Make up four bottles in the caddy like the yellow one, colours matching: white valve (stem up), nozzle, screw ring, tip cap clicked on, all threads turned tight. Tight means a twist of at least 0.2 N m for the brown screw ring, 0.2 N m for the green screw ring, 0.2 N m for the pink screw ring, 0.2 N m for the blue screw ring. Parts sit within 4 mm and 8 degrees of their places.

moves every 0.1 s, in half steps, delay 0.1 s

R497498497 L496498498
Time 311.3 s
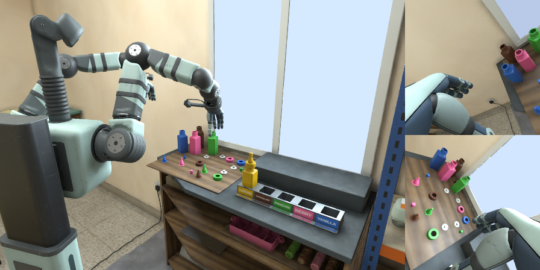C519 R512578500501600500529500596081t513490603i518589604m503590605r489590602e449504476 L436559571500600500471500404081t513510603i518411604m503411605r489410602e372513506

hold
R497498500i501500500r500491501
R497498500m501500500r500464495
Ri502500500m502500500r502447473
Rr502457456
Rr502481464
Rr501496482
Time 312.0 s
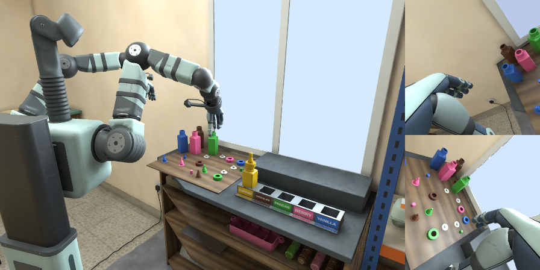C519 R512578500501600500529500596081t513490603i520589604m505590605r491536577e449504476 L436559571500600500471500404081t513510603i518411604m503411605r489410602e372513506

Rr500499494
Rr500500495
R497492497 L497494497
R497478497r500501498e501482501 L497480497e504484502
R496462498e503464503 L497462497e503466503
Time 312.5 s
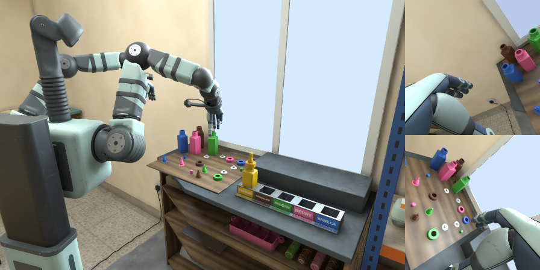C519 R512577500501600500529500596081t513489603i520589604m505590605r491533556e449503476 L436558571499600500471500404081t513510603i518411604m503411605r489410602e372511506

R496454498e503456503 L496452498e503456503
R496456498e503458503 L496456498e503460503
R499464499e504464504 L497464500e503464503
R499480499e504478504 L499480499e503480503
hold
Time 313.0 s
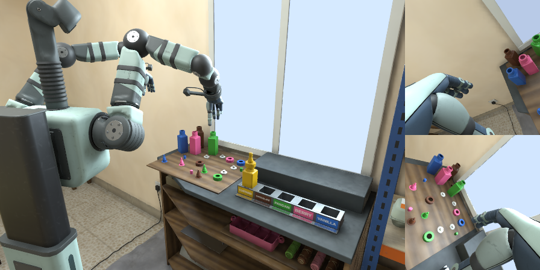C519 R512566500501600500529500596081t513489603i520589604m505590605r491534556e450493476 L436547571500600501471500404081t513510603i518411604m503411605r489410602e372501506

R497498500
L496498498
hold
hold
B504501501
